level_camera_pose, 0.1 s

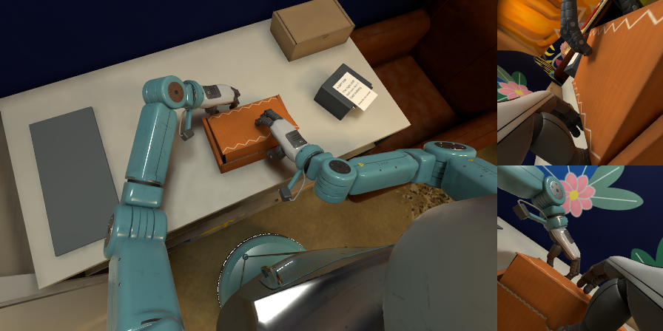R 91 598 274, -32 89 32, -35 -42 84, 66, tips 16 7 124, 21 89 125, 4 89 125. L -20 649 386, 8 97 23, -89 18 -42, 30, tips 15 -25 125, 21 -69 125, 4 -70 125. Base. Camera 1454, 8 95 32, 100 -8 0
R523650318468589532465458584066t500500500i500500500m500500500 L495662346508597523411518458030t500500500i500500500m500500500 B500500500

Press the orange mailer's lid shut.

R523650318468590530465460584067t499499500m500499500 Li501500500m500500501
